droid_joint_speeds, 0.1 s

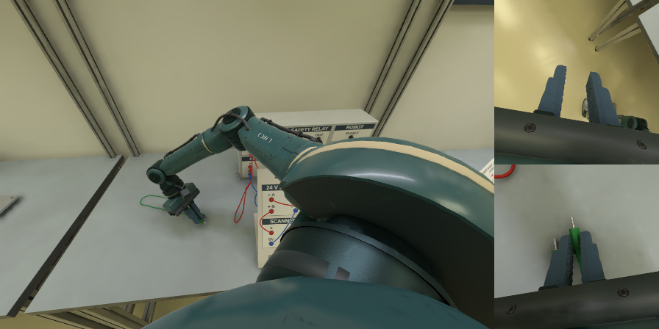R joints 82 28 -120 66 110 -84 -159, 442 -244 31, -48 -10 -87, -21 98 0, 10. L joints 114 101 -82 127 94 -95 26, 340 423 366, 44 0 -90, -1 -100 0, 25. Torso joints 496. Base. Head -52 40. Camera 82 -67 583, 47 -60 -64, -79 -62 0

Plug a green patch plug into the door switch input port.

[0.33, 0.19, 0.05, 0.05, 0.49, -0.26, 0.47, 1.00, -0.01, 0.01, -0.02, 0.01, -0.02, 0.03, 0.00, 0.78, 0.008, 0.000, 0.000, 0.00, 0.00, 0.00]
